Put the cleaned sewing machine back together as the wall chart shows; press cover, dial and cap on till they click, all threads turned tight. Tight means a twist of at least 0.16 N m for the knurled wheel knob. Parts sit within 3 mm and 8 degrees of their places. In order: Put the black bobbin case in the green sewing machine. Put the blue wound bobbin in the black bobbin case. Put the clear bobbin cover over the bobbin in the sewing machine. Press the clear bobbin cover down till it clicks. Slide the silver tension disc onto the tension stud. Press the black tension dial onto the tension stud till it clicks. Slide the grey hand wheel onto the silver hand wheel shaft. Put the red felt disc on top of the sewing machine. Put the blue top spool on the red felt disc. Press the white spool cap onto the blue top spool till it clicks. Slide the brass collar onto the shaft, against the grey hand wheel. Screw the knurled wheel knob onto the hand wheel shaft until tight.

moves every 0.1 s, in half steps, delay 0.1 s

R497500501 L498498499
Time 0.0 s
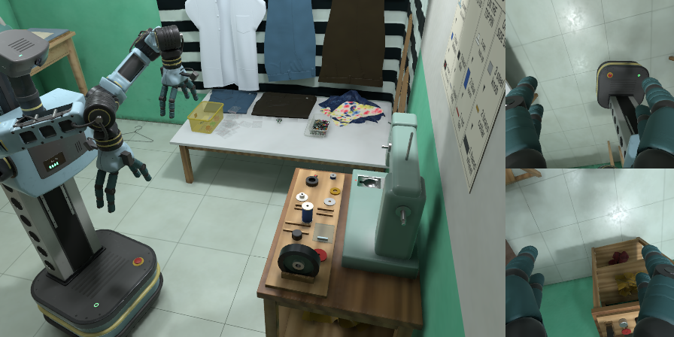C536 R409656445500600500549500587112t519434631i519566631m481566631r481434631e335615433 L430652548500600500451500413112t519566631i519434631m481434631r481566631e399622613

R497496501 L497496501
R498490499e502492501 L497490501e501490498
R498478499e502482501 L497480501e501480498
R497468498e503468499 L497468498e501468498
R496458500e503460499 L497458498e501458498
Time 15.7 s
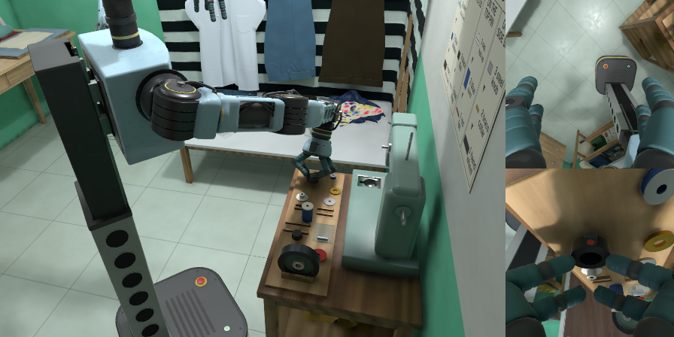C536 R533694495474588459585500447027t519479608i519523609m481512606r481488606e512615456 L461587577500600500547500412112t519566631i519434631m481434631r481566631e389557586

R553466491503432502500e503472511
R558470491504426500500e508470507
R559474489504424500500
R560476488504424500500
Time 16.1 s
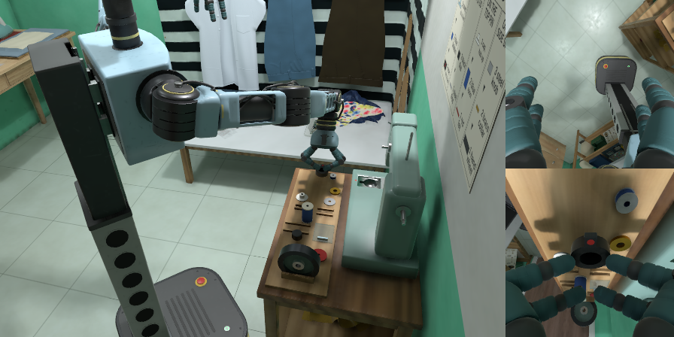C536 R544687493493589454599502489027t519479608i519523609m481512606r481488606e514609456 L461587578500600500547500412112t519566631i519434631m481434631r481566631e389557586

R560476488504424500500
R560476488504424500500
R559476489503424502500
R557478488503424502500e520466465
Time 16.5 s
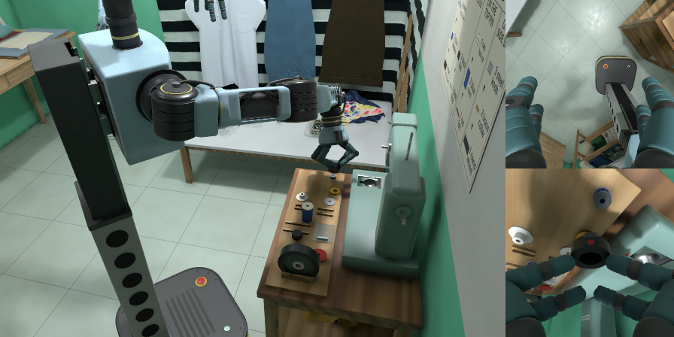C536 R553684492511590457596502529027t519479608i519523609m481512606r481488606e517605452 L461587577500600500547500412112t519566631i519434631m481434631r481566631e389557586

R558482487504426500500
R559486485504426500500
R558496482506426501500
R559506481505424503500
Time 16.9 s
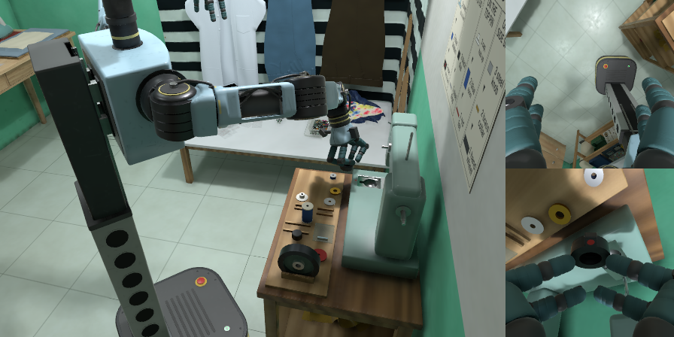C536 R565681490529591470569502573027t519479608i519523609m481512606r481488606e521599443 L461587577500600500547500412112t519566631i519434631m481434631r481566631e389557586

R563518478506424501500
R566528477504428500500
R564534476503446499500
R557534480503466499500
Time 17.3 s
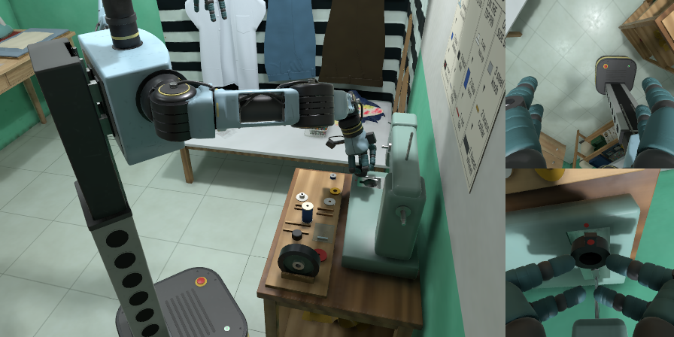C536 R577685487538592487533500595027t519479608i519523609m481512606r481488606e523600434 L461587577500600500547500412112t519566631i519434631m481434631r481566631e389557586

R537524487
R517512494
hold
hold
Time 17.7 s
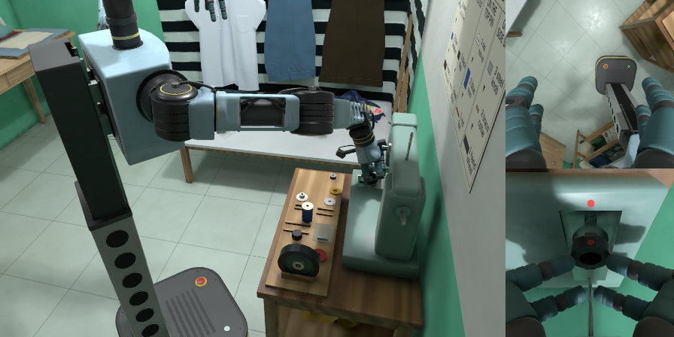C536 R582689485538592490526499597027t519479608i519523609m481512606r481488606e522603434 L461587577500600500547500412112t519566631i519434631m481434631r481566631e389557586

hold
R497506498497500494500
R496512500495500488500e497500514
R496512500495500488500
hold
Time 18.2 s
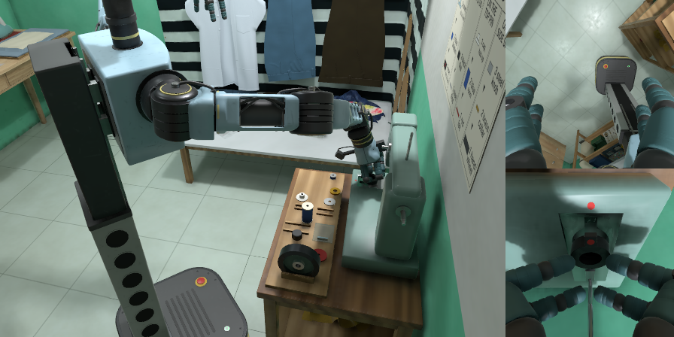C536 R582690485541591489526500597027t519479608i519522609m481512606r481488606e522603435 L461587577500600500547500412112t519566631i519434631m481434631r481566631e389557586

hold
hold
hold
R499502497503500499500
R499504497
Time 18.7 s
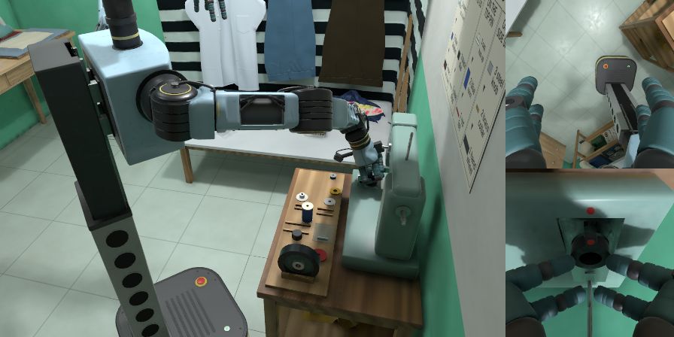C536 R582691486544589488526500596027t519479608i519522609m481512606r481488606e522603436 L461587577500600500547500412112t519566631i519434631m481434631r481566631e389557586

R497506496
R497506498
R498508499
R498508499
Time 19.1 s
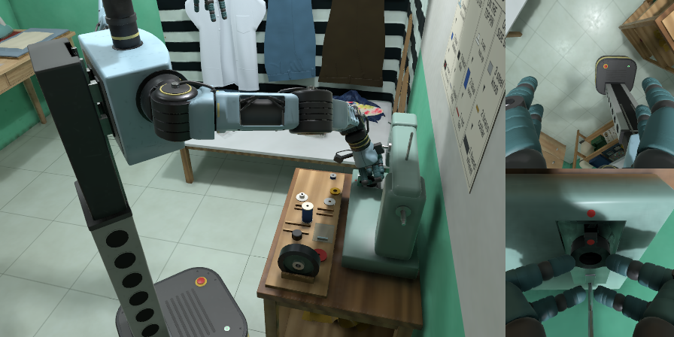C536 R582692485544589489526499596027t519479608i519522609m481512606r481488606e522604436 L461587577500600500547500412112t519566631i519434631m481434631r481566631e389557586

hold
hold
hold
R499500497
R499504497
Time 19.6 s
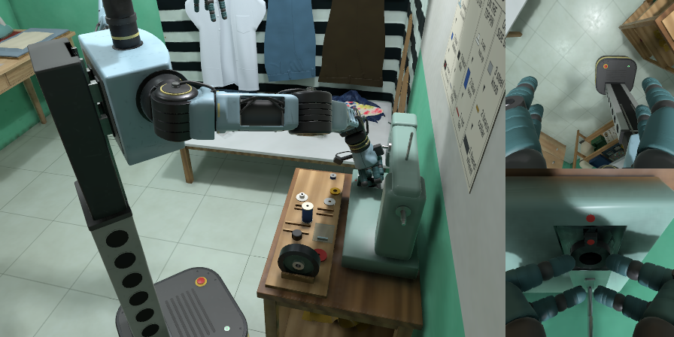C536 R582693486544589489526499596027t519479608i519522609m481512606r481488606e522604436 L461587577500600500547500412112t519566631i519434631m481434631r481566631e389557586

R499506497
R498506499499500497500
R499504497
hold
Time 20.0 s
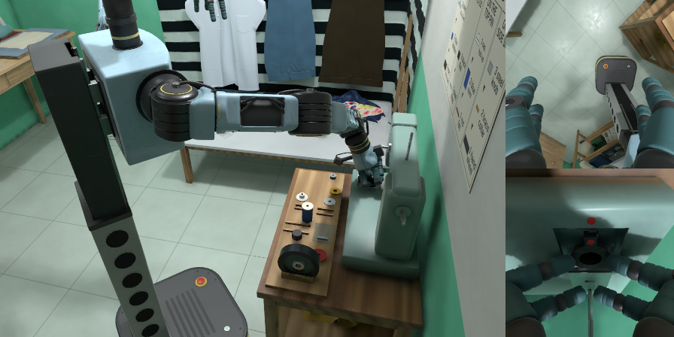C536 R582694485544589489526499596027t519479608i519522609m481512606r481488606e522605436 L461587577500600500547500412112t519566631i519434631m481434631r481566631e389557586

R499500497500500500500
hold
hold
Rt500503499i500495498
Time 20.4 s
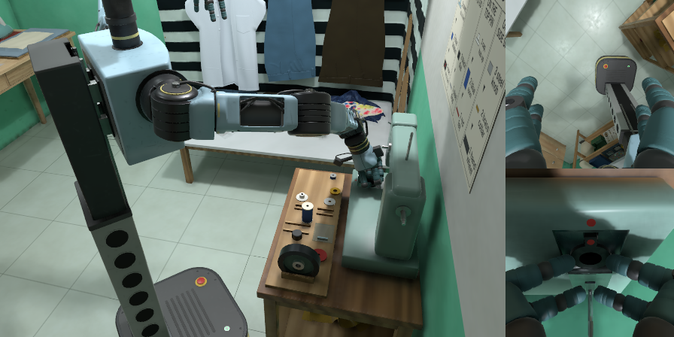C536 R582694485545589488526499596027t519479608i519522609m481512606r481488606e521605437 L461587577500600500547500412112t519566631i519434631m481434631r481566631e389557586

Rt500501500i500498499
R499496497t500499500i500501500m500501500r500499500
R499492497t500497500i500503501m500503500r500497500
R499484497t500496501i500504502m500506500r500494500
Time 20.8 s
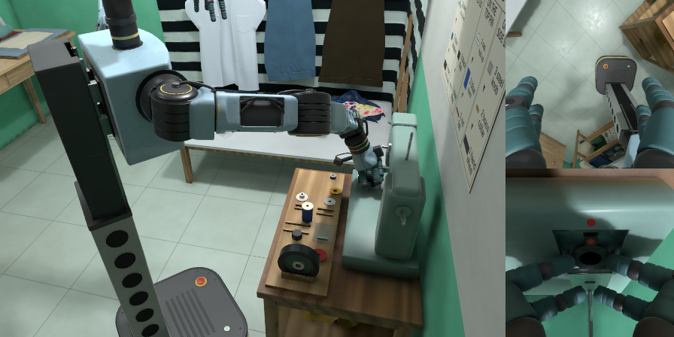C536 R582694485545589488526499596028t519479608i519523609m481512606r481488606e521605437 L461587577500600500547500412112t519566631i519434631m481434631r481566631e389557586

R497476498t500495502i500505502m500511502r500489502
R497480498t500498501i500501500
Rm500507502r500493502
Ri500499499m500504502r500496502
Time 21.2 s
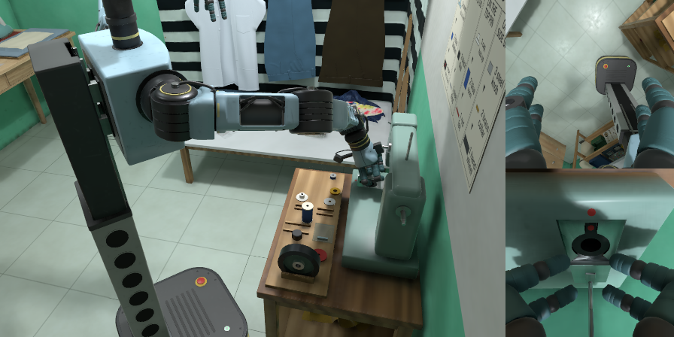C536 R582691485545589488526499596035t519475610i519526610m481522608r481478608e522603435 L461587577500600500547500412112t519566631i519434631m481434631r481566631e389557586

hold
hold
R485488503t500501499i500498499m500498499r500502499
R466476508t500503498i500495498m500495497r500505497
R438460516500510500500t500501499i500498499m500499499r500501499
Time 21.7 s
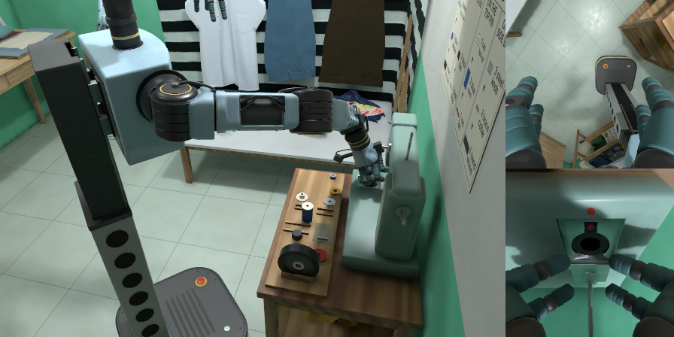C536 R581690486545589488526499597033t519475609i519525609m481524609r481476609e522602434 L461587577500600500547500412112t519566631i519434631m481434631r481566631e389557586

R416456524501520503500t500503499i500496498m500496499r500504499e503464504
R403464546500530504500t500500501i500501501m500502502r500498502e495478534
R404480565500536504500t500500501i500501501m500502501r500498501e486498566
R419496571500534504500m500502501r500498501e480514581
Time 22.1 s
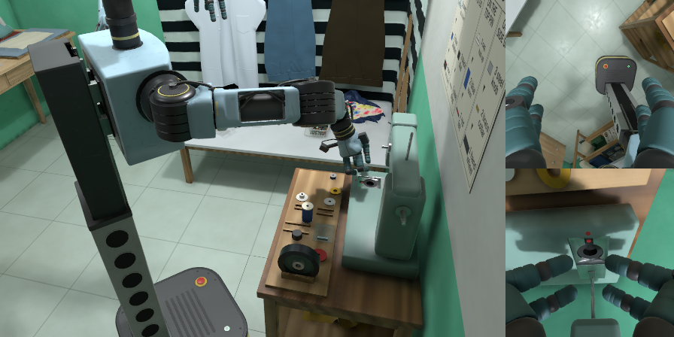C536 R567683491542589484537499593029t519477609i519522608m481522609r481478609e522598438 L461587577500600500547500412112t519566631i519434631m481434631r481566631e389557586

R440506562501528503500
R465506538501516503500
R484502516
hold
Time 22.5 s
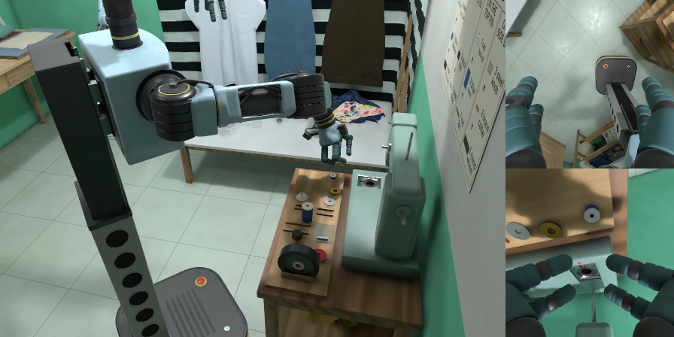C536 R557684501538590477551500586030t519477609i519523609m481523609r481477609e519600447 L461587578500600500547500412112t519566631i519434631m481434631r481566631e389557586

R499500497
hold
R498504499
R499520497
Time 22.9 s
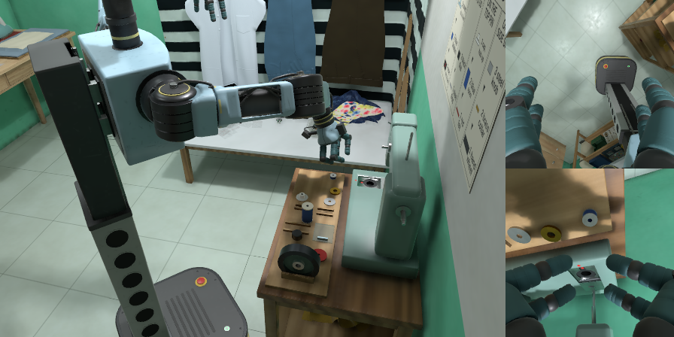C536 R557684502537590478551500586030t519477609i519523609m481523609r481477609e519600447 L461587577500600500547500412112t519566631i519434631m481434631r481566631e389557586

R499540497
R499558497
R501566498501500498500
R499562497
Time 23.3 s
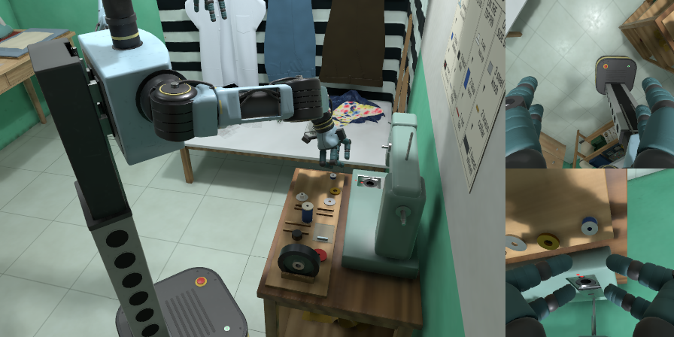C536 R557691502537590477551500586030t519477609i519523609m481523609r481477609e517606450 L461587577500600500547500412112t519566631i519434631m481434631r481566631e389557586

R499552497
R499530497
hold
R498502499
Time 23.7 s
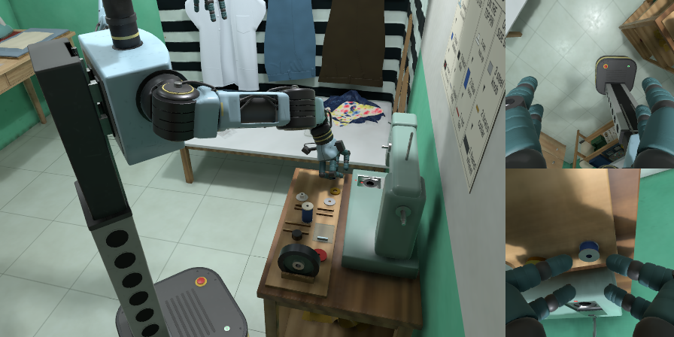C536 R557700502538590477552500586030t519477609i519523609m481523609r481477609e516610452 L461587577500600500547500412112t519566631i519434631m481434631r481566631e389557586

hold
hold
Rt500505500i500495500m500495500r500505500
hold
Rt500505500i500495500m500495500r500505500
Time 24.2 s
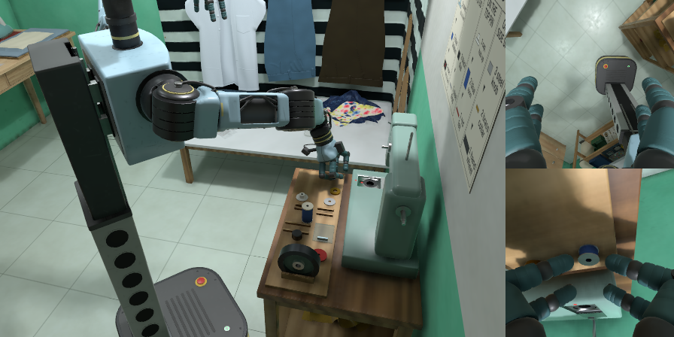C536 R557700502538590478551500586023t519480609i519520609m481520609r481480609e515611452 L461587577500600500547500412112t519566631i519434631m481434631r481566631e389557586

Rt500505500i500495500m500495500r500505500
Rt500505500i500495500m500495500r500505500
Rt500505500i500495500m500495500r500505500
Rt500500499i500499500m500495500r500505500
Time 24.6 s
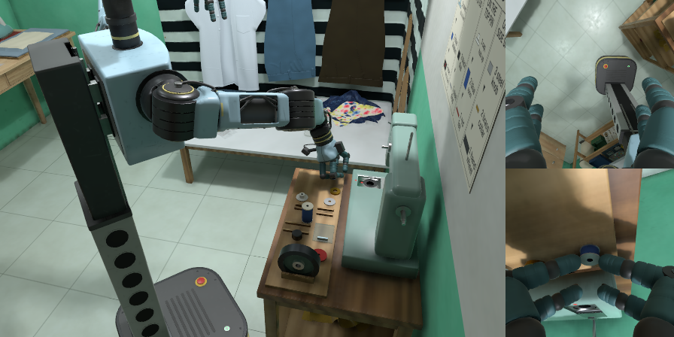C536 R557700502538590478551500586014t519485610i519516609m481515609r481485609e515611452 L461587577500600500547500412112t519566631i519434631m481434631r481566631e389557586

Rt500499499i500501499m500495500r500505500
Ri500501499m500495500r500505500
Rm500495500r500505500
Rm500495500r500505500
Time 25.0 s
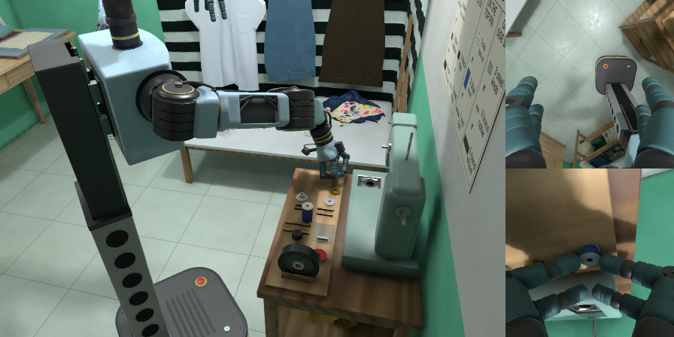C536 R557700502538590478551500586016t519484609i519516609m481509609r481491609e515611452 L461587577500600500547500412112t519566631i519434631m481434631r481566631e389557586

Ri500499500m500500499r500500499
Rt500502499i500496498m500498498r500502498
Rt500503499i500495498m500497497r500503497
hold
Rm500498499r500502499
Rm500498499r500502499
hold
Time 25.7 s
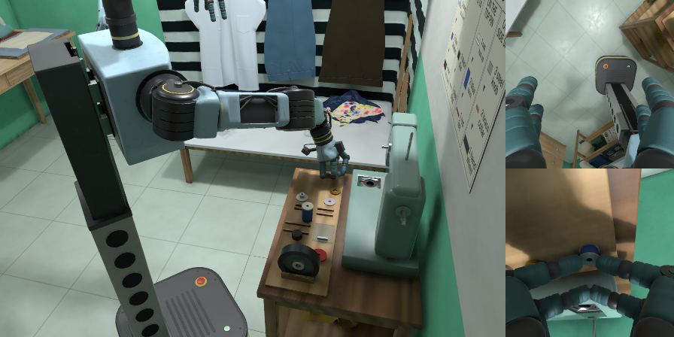C536 R557700502538590478551500586010t519487608i519513608m481506608r481494608e515611452 L461587577500600500547500412112t519566631i519434631m481434631r481566631e389557586

Rt500502500m500497499r500503499
hold
R499496497t500502499m500497498r500503498
R500480496i500497499
R502458492500498500500m500496498r500504498e514468487
R517432473501492503500e528446463
R532420451502482505500m500497498r500503498
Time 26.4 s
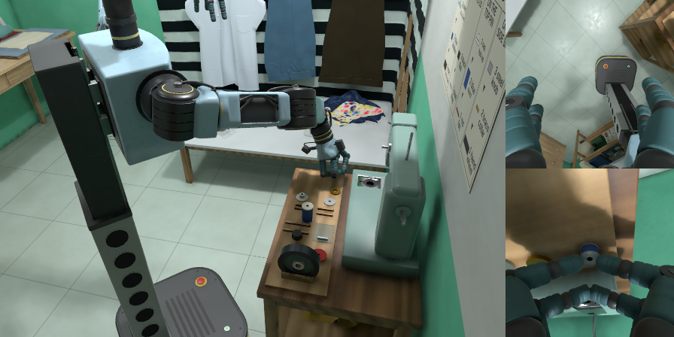C536 R557696501538590478551500586010t519487608i519513608m481506608r481494608e518606449 L461587578500600500547500412112t519566631i519434631m481434631r481566631e389557586

R553422434503476506500
R567438430503472506500t500502499i500496498m500496498r500504498
R585476438502470508500m500496497r500504497
R595512453502472508500
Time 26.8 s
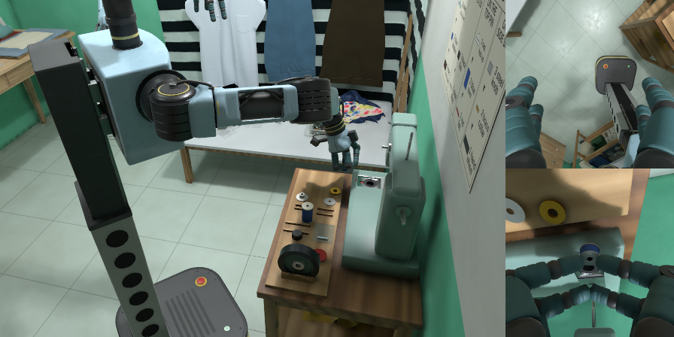C536 R567683491537592485538500593010t519487608i519513609m481506609r481494609e523598434 L461587577500600500547500412112t519566631i519434631m481434631r481566631e389557586

R588536467
R567538478502492501500
R537526487
hold
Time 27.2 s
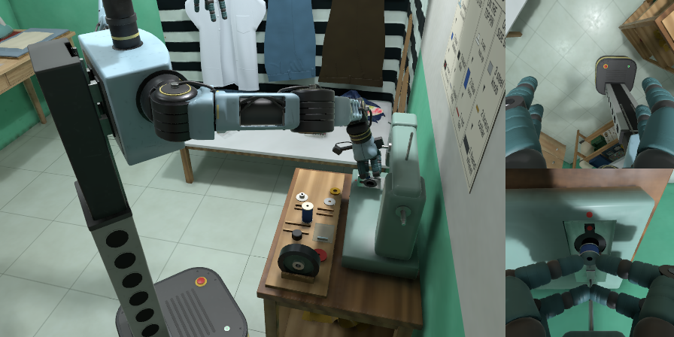C536 R581689486535593490528500596010t519487608i519513609m481506608r481494608e522604435 L461587577500600500548500412112t519566631i519434631m481434631r481566631e389557586

Rm500497498r500503498
Rt500501500i500498499m500498499r500502499
R498500499
hold
